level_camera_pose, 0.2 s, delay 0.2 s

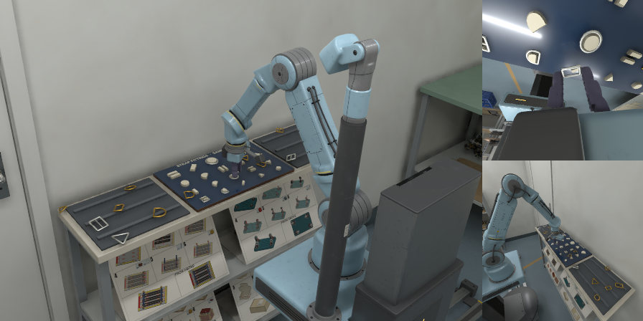R 12 944 1518, 1 100 0, 34 -1 94, 27. Base. Camera 1847, 2 51 86, 100 -3 0
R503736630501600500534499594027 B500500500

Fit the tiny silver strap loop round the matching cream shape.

R510740629500600500513500599019
